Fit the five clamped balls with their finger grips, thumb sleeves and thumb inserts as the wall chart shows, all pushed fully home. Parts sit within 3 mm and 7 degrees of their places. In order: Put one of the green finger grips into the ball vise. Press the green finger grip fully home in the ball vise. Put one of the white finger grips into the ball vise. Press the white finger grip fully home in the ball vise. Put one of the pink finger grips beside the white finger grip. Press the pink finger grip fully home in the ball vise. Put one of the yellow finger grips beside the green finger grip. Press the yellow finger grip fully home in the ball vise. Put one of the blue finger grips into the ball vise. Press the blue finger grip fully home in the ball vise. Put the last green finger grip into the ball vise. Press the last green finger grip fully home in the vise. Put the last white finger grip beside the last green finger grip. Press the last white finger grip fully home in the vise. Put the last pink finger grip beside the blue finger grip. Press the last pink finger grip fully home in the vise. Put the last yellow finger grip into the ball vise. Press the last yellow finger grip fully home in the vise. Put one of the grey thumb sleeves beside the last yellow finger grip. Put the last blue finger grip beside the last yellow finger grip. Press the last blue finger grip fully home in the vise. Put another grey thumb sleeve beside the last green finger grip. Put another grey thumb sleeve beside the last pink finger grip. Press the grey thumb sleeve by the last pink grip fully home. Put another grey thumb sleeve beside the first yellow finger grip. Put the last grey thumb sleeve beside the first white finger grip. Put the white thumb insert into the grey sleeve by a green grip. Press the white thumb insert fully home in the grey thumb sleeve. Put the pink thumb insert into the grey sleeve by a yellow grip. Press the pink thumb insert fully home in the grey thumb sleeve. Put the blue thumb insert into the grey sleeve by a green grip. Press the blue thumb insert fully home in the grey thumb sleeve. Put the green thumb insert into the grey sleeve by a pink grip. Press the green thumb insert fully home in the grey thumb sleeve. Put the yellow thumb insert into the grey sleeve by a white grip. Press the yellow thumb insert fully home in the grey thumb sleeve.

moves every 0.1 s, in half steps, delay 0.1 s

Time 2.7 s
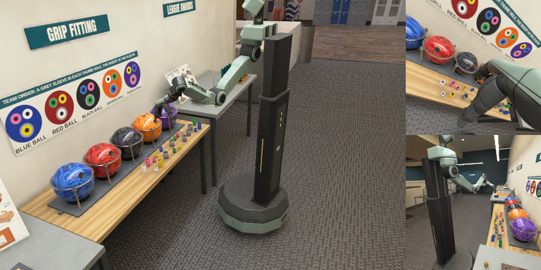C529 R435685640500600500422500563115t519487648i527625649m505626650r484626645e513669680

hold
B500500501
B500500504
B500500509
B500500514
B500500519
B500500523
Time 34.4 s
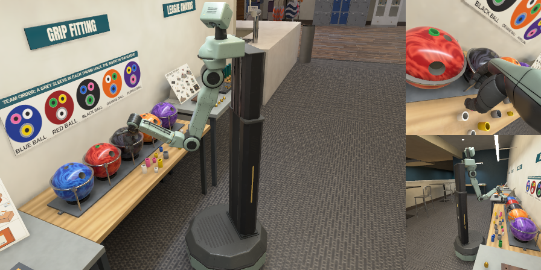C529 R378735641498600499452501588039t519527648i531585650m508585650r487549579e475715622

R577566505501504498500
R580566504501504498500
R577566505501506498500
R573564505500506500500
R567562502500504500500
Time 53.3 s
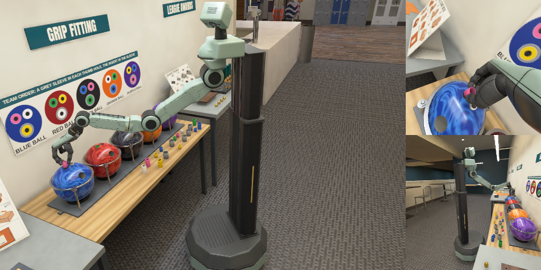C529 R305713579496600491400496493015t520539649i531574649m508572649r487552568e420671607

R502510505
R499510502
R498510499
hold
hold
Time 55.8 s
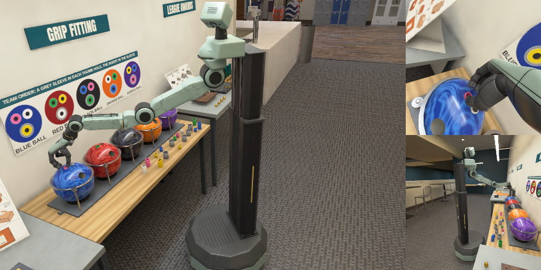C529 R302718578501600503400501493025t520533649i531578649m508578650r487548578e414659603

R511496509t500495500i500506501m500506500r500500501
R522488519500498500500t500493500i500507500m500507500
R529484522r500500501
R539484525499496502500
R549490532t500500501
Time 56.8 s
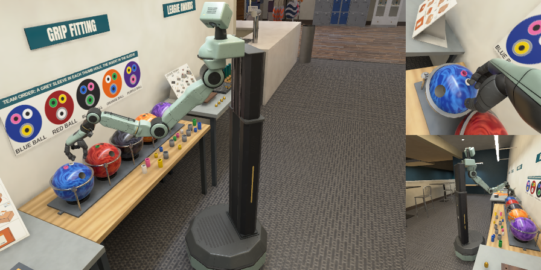C529 R323714594498600503401498487039t519527649i531585650m508585650r487548579e435691614

R585516564499494497500
R585520564499492497500
R584524565501492498500
R583526565501494498500
R581528564500494500500
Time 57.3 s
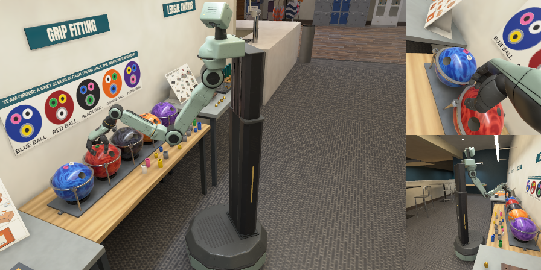C529 R344718610497600502402497481039t519527649i531585650m508585650r487548579e450703622

R582532566500494500500
R580534566501494498500
R577536566501494498500
R575540567501494498500
R575542567499492497500
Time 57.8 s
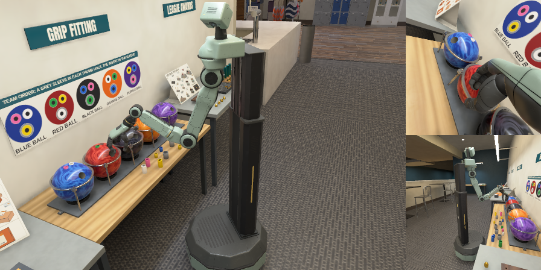C529 R367727628495600502403496476039t519527649i531585650m508585650r487548579e471713629

R572542568499492497500
R570544568500494500500
R569546569500494500500
R567546570501494498500
R564548571501494498500
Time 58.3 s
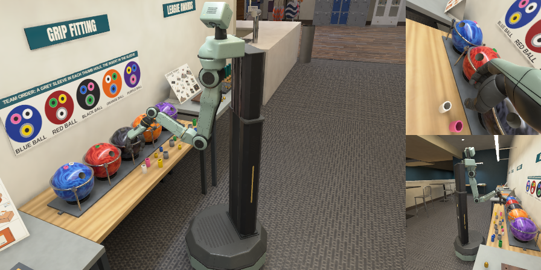C529 R387739647495600501405495469039t519527649i531585650m508585650r487548579e490718631

R560550574501494498500
R553550577502494496500
R544550582500494496500
R533550586500494496500
R521552589501494494500
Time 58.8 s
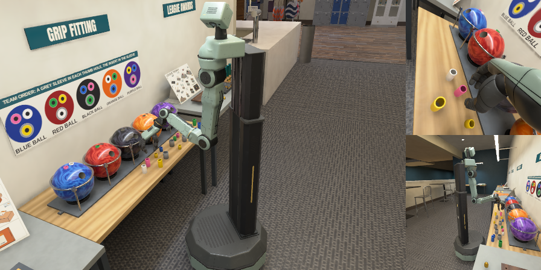C529 R403753668496600500407496463039t519527649i531585650m508585650r487548579e496718632

R510550579501494494500
R504542559501496494500
R501530536
R498516514
R499506502
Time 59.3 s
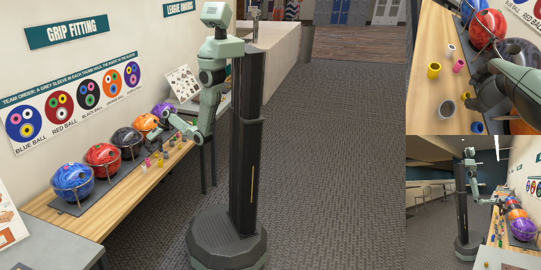C529 R406765687500600499409499459039t519527649i531585650m508585650r487548579e489716642

hold
hold
hold
R500514500t500502500i500498500m500497500
R501526498502500501500t500505500i500496500m500495500
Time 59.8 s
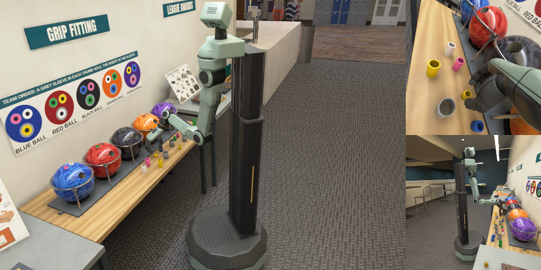C529 R406766687500600500409500459039t519527649i531585650m508585650r487548579e489716642

R501526498i500496500
R500522500t500504500i500496500m501495500
R500514500t500504500i500496500m501495500
Rt500504500i500496500m500495500
Rt500504500i500496500m500495500
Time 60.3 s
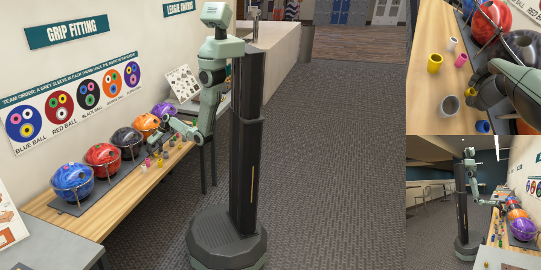C529 R406772687500600500409500459024t520535649i531578650m508576650r487548579e490717641

Rt500504500i500496500m500495500
Rt500504500i500496500m500495500
Rt500499500i500496500m500499500
Rt500501500i499500500m500498499
Rt500506498i499499499m500497498
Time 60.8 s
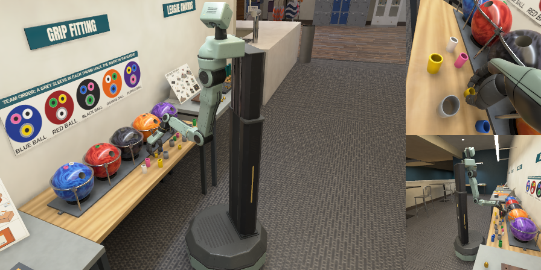C529 R406772687500600500409500459019t520536649i531574650m508573650r487548579e490717641

Rt501512497i499497499m499495498r500500497
Rt501515496i499495499m499494498r500500496
R498496499t501513497m499493498
R501474494500502500500t500512497i499494498m500493497r500500497
R502450486502506501500t500511497r500500497
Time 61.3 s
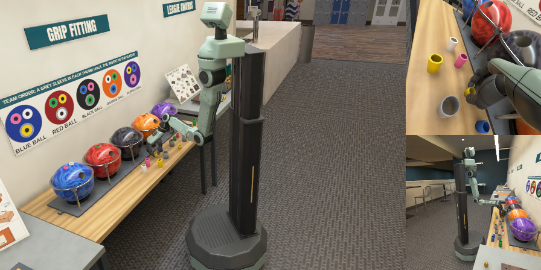C529 R406769686500600500408500460015t520539649i530575650m508572650r487548575e490717640

R503428469503514503500r500500497
R499414455502522505500r500501497
R487414448502524505500r500501497
R472418445503524503500
R458422448502524501500r500501497
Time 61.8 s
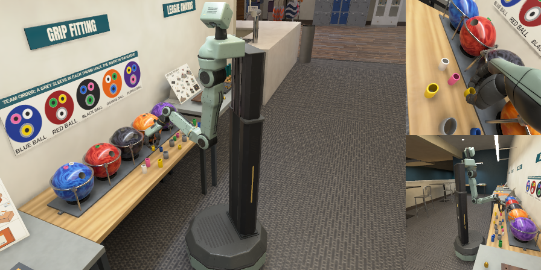C529 R403747675496600504402497479015t520538649i531574650m508572650r487549570e496718632

R448426450502526501500
R439430452502526501500
R431434453502524501500r500502499
R426438455500524500500
R423444456500524500500
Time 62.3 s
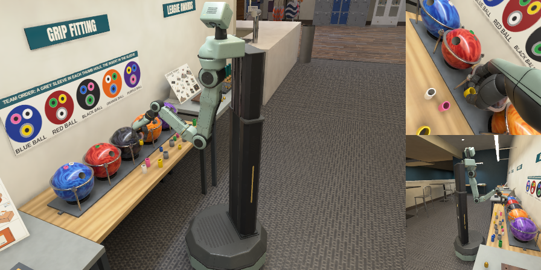C529 R385728661498600507400498503015t520538649i531574650m508572650r487552568e484717633

R418450458503524499500
R414456458503524499500
R412460457503526499500
R411466459503526499500
R408470462502524501500
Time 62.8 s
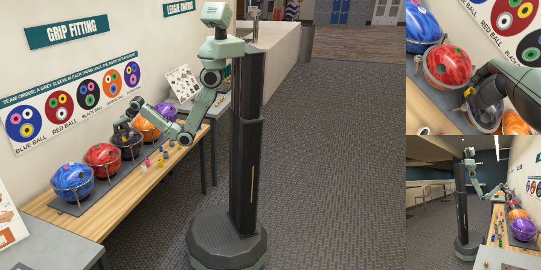C529 R364717651502600509403499526015t520538649i531574650m508572650r487552568e465711632

R405472463504524502500
R407474464504524500500
R413480464503524499500
R431492473502518501500
R453504483504512502500
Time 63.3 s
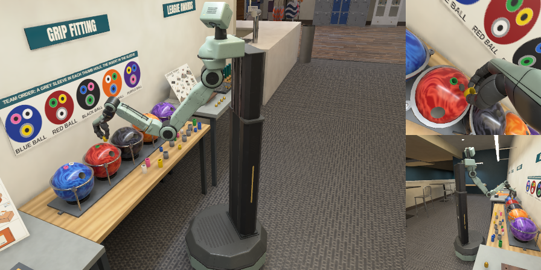C529 R337710640506599511413500549015t520538649i531574650m508572650r487552568e438694624

R477508492501506503500
R494506499
hold
R501502503
hold
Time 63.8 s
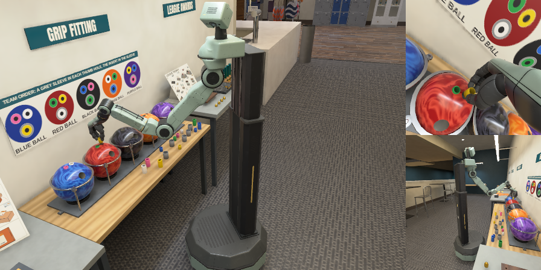C529 R334711639505599511414499551015t520538649i531574650m508572650r487552568e436693623

hold
Rt499512497m500494498
hold
hold
R502506501
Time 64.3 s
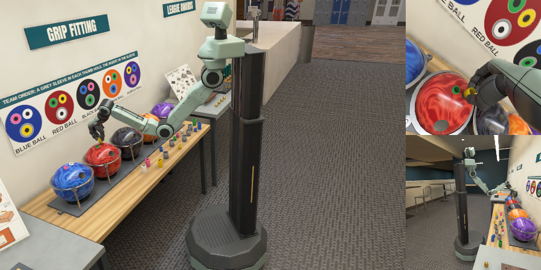C529 R334712639505599511414499551016t519538649i530574649m508572650r487552568e437693623

R502510501501502498500
R501510498
R499510497500500500500
R499512497
R501512498
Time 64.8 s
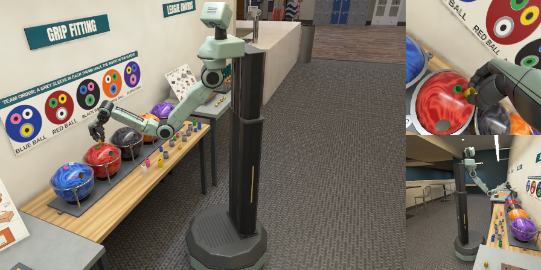C529 R334714639506599511414499552016t519538649i530574649m508572650r487552568e437693623

R500510500
R500506500
hold
Rt502512496
hold
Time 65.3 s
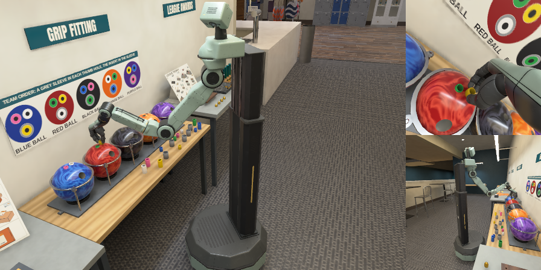C529 R334716639506599511414499552016t518538649i530574649m508572650r487552568e438694623

R500500500497500501500t501509498i500497499m500495498
R502504505486500507500t500502500i500499500m500499500
R505508509480500510500t499500500i500501500m500501500
R506510507486500507500t500499500
R503510503i500501500m500501500
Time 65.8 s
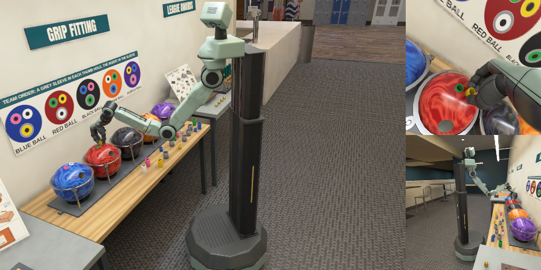C529 R335717640501600502414500552018t518537649i531575650m508574651r487552568e440696625

Rt500499500i500501500m500501500
Rt500497500i500504500m500503500
Rm500503500
R499498502m500503500r500499501
R499494502m500502499r500498505
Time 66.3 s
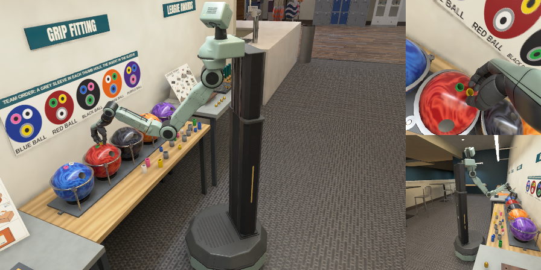C529 R335718640500600500414500552025t518534649i531579650m508577651r487552568e441697626

R497490501t501500500i500499500r500499506
R489492506r500499506
R481500509r500499506
R486508507r500498505
R497510503r500499504
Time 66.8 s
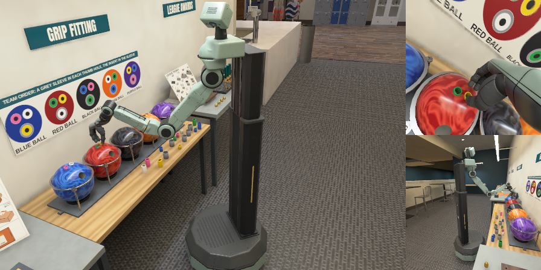C529 R332717641501600500414500552026t519533649i531578650m509578650r487549576e439695627

Rt500501500
R501506498r500500501
hold
Rt501500500
R505504503t501497500i500502500m500502500
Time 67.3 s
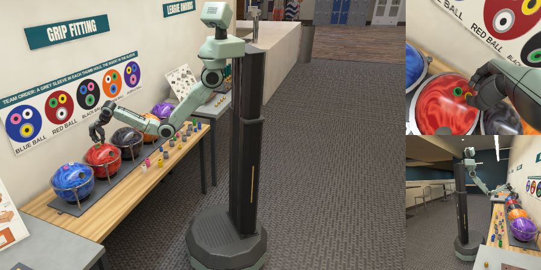C529 R332718641500600500414500552025t519534649i531578650m509578650r487549579e439694627

R523496508499506502500t501493500i500506500m500506500
R543492517501512503500t501490500i500507500m500507500
R567498527502518501500t500494500
R586506533500522500500t500498500
R595512537501524503500t499501500
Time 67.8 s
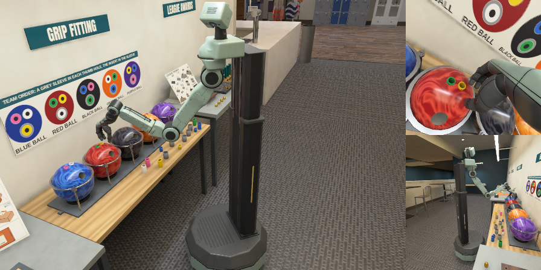C529 R343717646499600501420499561040t520526649i531585650m509585650r487549579e445699627

R594516539502526501500
R592520538501526498500
R592522538501526498500
R593524543500526500500
R590526544500526500500
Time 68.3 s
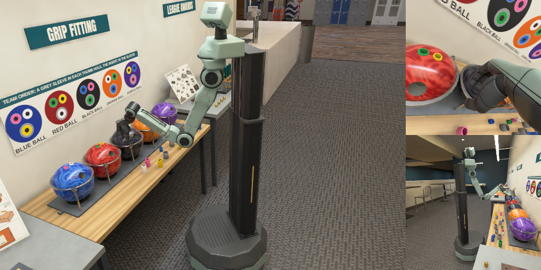C529 R369722657497600502438497578039t519527649i531585650m509586650r487549579e464710628

R587532545501526498500
R583536549501528498500
R577542553501528498500
R573546556501526498500
R567552560500526500500
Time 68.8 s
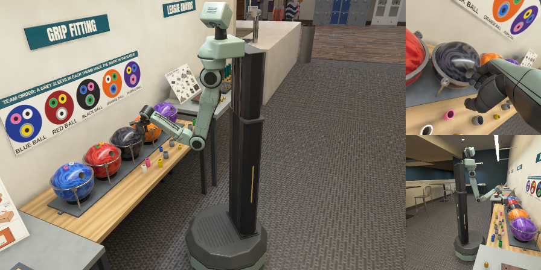C529 R392732671497600502460497591039t519527649i531585650m509586650r487549579e483717628

R559556563500526500500
R552558564499526497500
R544562567499524497500
R537562572501524498500
R530562573501524498500
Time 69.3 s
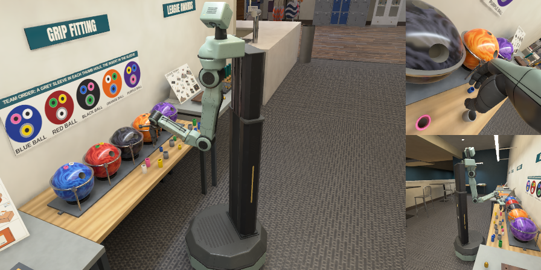C529 R408750691498600501485499599039t519527649i531585650m509586650r487549579e494718629

R520560575499522497500
R513556572499520497500
R508548554501514498500
R502536534503508499500
R500520515502504501500
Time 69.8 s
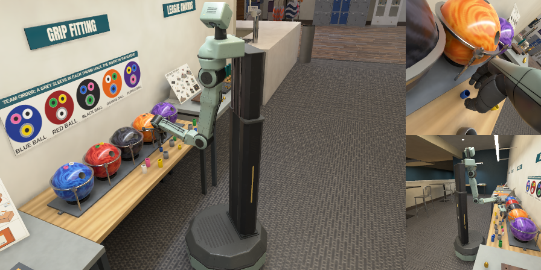C529 R412763706500600499500501600039t519527649i531585650m509586650r487549579e490718633

R500508504
hold
hold
R498500499
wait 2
R498502499
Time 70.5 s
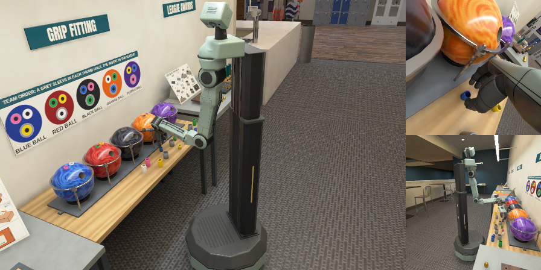C529 R412765708500600500501500600039t519527649i531585650m509586650r487549579e490718633

R498514499t500504500i500497500m500496500
R501526498501500498500t500505500i500496500m500495500
R501528498t500505500i500496500m500495500
R500522500t500504500i500496500m500495500
R500512500t500504500i500496500m500495500
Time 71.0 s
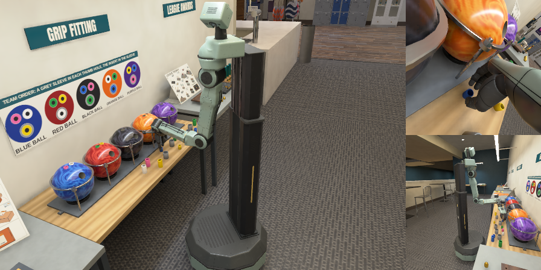C529 R412771707501600500501500600030t519532649i531581650m509581650r487549579e490718633

R500506500t500504500i500496500m500495500
Rt500504500i500496500m500495500
Rt500504500i500496500m500495500
Rt500501500i500496500m500498500
Rt500499500i500496500m499500500
